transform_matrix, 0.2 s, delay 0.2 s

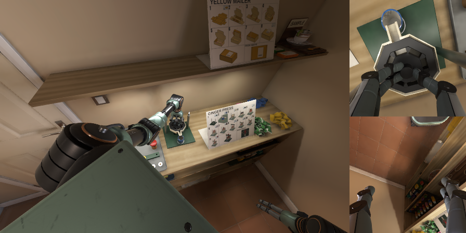R 421 -270 1035, 25 0 -97, 0 100 0, 126, tips 0 -75 146, 12 74 147, -12 74 147. L 566 430 971, 1 -2 -100, -57 82 -2, 16, tips 0 17 145, 12 -16 146, -12 -16 146. Base. Head 41 48. Camera 113 53 1705, 50 44 -74, 66 -75 0
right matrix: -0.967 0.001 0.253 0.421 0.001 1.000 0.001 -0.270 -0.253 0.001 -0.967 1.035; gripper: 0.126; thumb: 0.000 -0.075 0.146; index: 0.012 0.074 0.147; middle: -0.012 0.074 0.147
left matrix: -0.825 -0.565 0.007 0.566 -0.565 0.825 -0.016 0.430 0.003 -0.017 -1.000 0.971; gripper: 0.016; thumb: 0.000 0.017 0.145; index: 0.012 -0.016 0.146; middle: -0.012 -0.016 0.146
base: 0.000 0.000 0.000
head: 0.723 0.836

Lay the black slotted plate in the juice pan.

right matrix: -0.967 0.001 0.253 0.420 0.001 1.000 0.001 -0.270 -0.253 0.002 -0.967 1.036
left matrix: -0.825 -0.566 0.008 0.565 -0.566 0.825 -0.016 0.430 0.003 -0.018 -1.000 0.968; gripper: 0.001; thumb: 0.000 -0.007 0.133; index: 0.012 0.004 0.137; middle: -0.012 0.004 0.137
head: 0.721 0.837
